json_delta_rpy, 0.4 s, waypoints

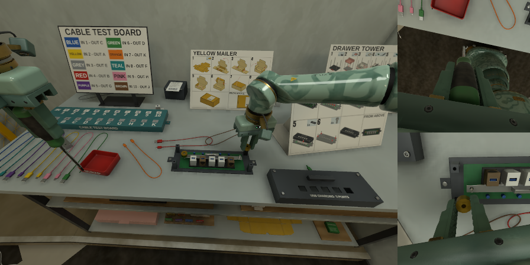R 531 -147 89, 1 -1 -100, -21 98 -1, 21. L 382 323 271, 0 0 -100, -2 -100 0, 29. Base. Camera 171 5 474, 74 3 -68, 5 -100 0

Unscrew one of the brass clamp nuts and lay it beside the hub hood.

{"right": {"position": {"x": -4.1, "y": -95.2, "z": 2.1}, "rotation": {"roll": 0.2, "pitch": 0.0, "yaw": -31.6}, "grip": 0.00}, "left": {"position": {"x": 0.2, "y": -1.1, "z": 0.4}, "rotation": {"roll": 0.1, "pitch": 0.0, "yaw": 0.0}, "grip": 0.17}, "base": {"forward": 0.0, "left": -0.1, "turn_left": 0.0}}
